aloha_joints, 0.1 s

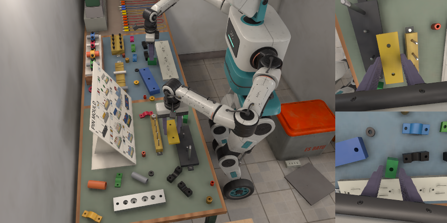R joints 102 46 -113 89 -81 77 -133, 512 -280 58, 0 0 -100, -12 -99 0, 40. L joints 84 60 -83 103 88 -92 -43, 454 312 77, 0 0 -100, 100 8 0, 47. Torso joints 367. Base. Camera 550 1162 1110, -6 -68 -73, -100 9 0
[1.462, 1.052, -1.448, 1.799, 1.528, -1.610, -0.752, 0.37, 1.788, 0.810, -1.965, 1.548, -1.408, 1.338, -2.329, 0.31, 0.367, 0.000, 0.000, 0.000]

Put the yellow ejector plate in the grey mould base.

[1.442, 1.178, -1.440, 1.888, 1.528, -1.602, -0.790, 0.29, 1.787, 0.809, -1.966, 1.547, -1.409, 1.337, -2.329, 0.31, 0.367, 0.000, 0.000, 0.000]
